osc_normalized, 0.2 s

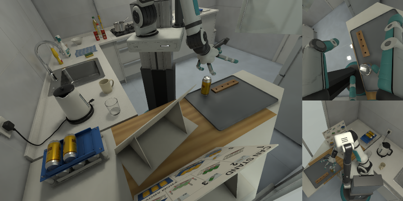R 165 408 227, -54 42 -73, 58 -44 -69, 116, tips 0 -66 146, 111 -36 131, 39 53 147, -39 53 147, -113 -37 129. Camera 942 301 637, -69 -28 -67, -26 96 -13

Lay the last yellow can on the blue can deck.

[-0.008, 0.002, -0.029, 0.000, 0.000, 0.000, -0.47, 0.000, 0.000, 0.000, 0.000, 0.000, 0.000, 0.000, 0.000, 0.000, 0.000, 0.000, 0.000, 0.000, 0.000, 0.000]
